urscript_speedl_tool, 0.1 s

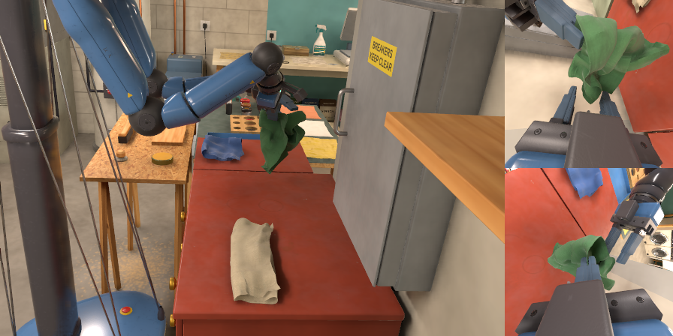R 83 370 1230, 16 80 59, 29 -60 74, 2. L 138 394 1314, 55 25 -80, -14 97 21, 46. Base. Camera 1530, 2 40 92, 100 -6 0

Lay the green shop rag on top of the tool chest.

speedl(in_tool([0.000, 0.000, 0.000, 0.00, 0.00, 0.00]), a=5) # right
rq_move(255) # right
speedl(in_tool([0.003, -0.001, 0.062, 0.00, 0.00, 0.00]), a=5) # left
rq_move(131) # left
set_base([0.000, 0.000, 0.00])
